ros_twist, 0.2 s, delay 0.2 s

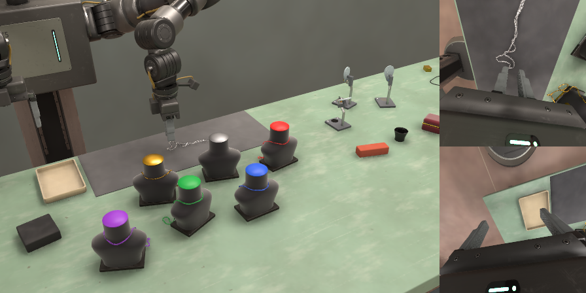R 449 -82 153, 0 0 -100, 0 100 0, 110. L 492 307 52, -1 0 -100, 99 -11 0, 21. Camera 1556 20 684, -79 32 -53, 40 92 -3

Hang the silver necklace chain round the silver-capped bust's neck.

right_twist: {linear: {x: 0.000, y: 0.000, z: 0.000}, angular: {x: 0.00, y: 0.00, z: 0.00}}
right_gripper: {position: 0.110}
left_twist: {linear: {x: -0.021, y: 0.002, z: -0.024}, angular: {x: 0.00, y: 0.00, z: -1.36}}
left_gripper: {position: 0.018}
